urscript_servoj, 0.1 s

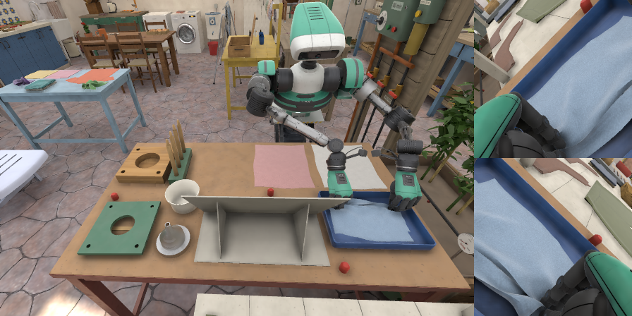R joints 110 10 -110 72 -116 56 -110, 663 40 23, 4 -1 -100, 99 11 4, 0, tips 15 35 126, 21 49 125, 4 50 127, -12 47 122, -27 49 110. L joints 67 43 -47 86 49 -66 20, 670 230 23, 3 1 -100, -98 20 -3, 0, tips 14 -37 125, 20 -51 126, 4 -49 126, -13 -47 122, -27 -49 110. Torso joints 164. Base. Camera 1206 -295 696, -77 -5 -63, -3 100 -3
servoj([1.9172, 0.1725, -1.9180, 1.2609, -2.0259, 0.9691, -1.9178]) # right
rq_move(255) # right
set_thumb([0.015, 0.035, 0.126]) # right
set_index([0.021, 0.049, 0.125]) # right
set_middle([0.004, 0.050, 0.127]) # right
set_ring([-0.012, 0.047, 0.122]) # right
set_little([-0.027, 0.049, 0.110]) # right
servoj([1.1678, 0.7471, -0.8192, 1.5038, 0.8589, -1.1584, 0.3411]) # left
rq_move(255) # left
set_thumb([0.014, -0.037, 0.125]) # left
set_index([0.020, -0.051, 0.126]) # left
set_middle([0.004, -0.049, 0.126]) # left
set_ring([-0.013, -0.047, 0.122]) # left
set_little([-0.027, -0.049, 0.110]) # left
set_torso([0.164])
set_base([0.000, 0.000, 0.0000])

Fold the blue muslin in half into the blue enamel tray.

servoj([1.9377, 0.1795, -1.9105, 1.2738, -2.0302, 0.9761, -1.9138]) # right
set_thumb([0.017, 0.056, 0.118]) # right
set_index([0.020, 0.039, 0.121]) # right
set_middle([0.005, 0.042, 0.123]) # right
set_ring([-0.012, 0.048, 0.122]) # right
set_little([-0.027, 0.049, 0.109]) # right
servoj([1.1786, 0.7563, -0.8096, 1.5248, 0.8566, -1.1692, 0.3457]) # left
set_thumb([0.017, -0.057, 0.118]) # left
set_index([0.020, -0.039, 0.121]) # left
set_middle([0.005, -0.042, 0.123]) # left
set_little([-0.028, -0.049, 0.110]) # left
set_base([0.000, 0.000, 0.0003])
